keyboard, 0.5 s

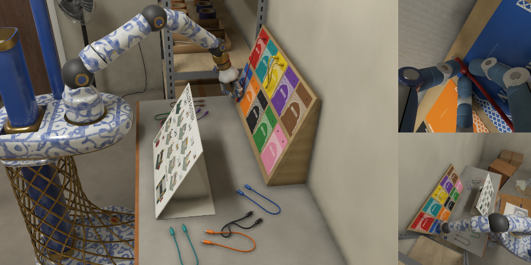R 164 894 1583, 37 93 4, 92 -38 11, 12, tips 0 -14 146, 13 7 147, -12 7 147. Base. Camera 963, 0 57 82, 100 1 0

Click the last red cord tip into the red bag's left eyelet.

> a4 f9 s1
